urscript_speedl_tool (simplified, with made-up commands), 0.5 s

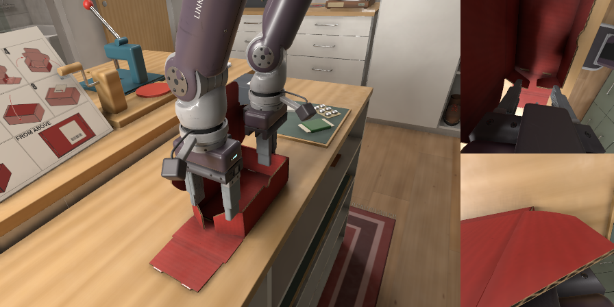R 53 358 543, -1 100 0, 54 0 84, 9. L -52 339 384, 0 100 1, 84 1 -54, 61. Base. Camera 407, -4 53 84, 100 7 0

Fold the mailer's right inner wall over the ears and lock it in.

right: speedl(in_tool([0.001, 0.000, -0.034, 0.00, 0.00, 0.00]), a=5)
right: rq_move(196)
left: speedl(in_tool([-0.001, 0.000, 0.001, 0.00, 0.00, 0.00]), a=5)
left: rq_move(87)
set_base([0.000, 0.000, 0.000])
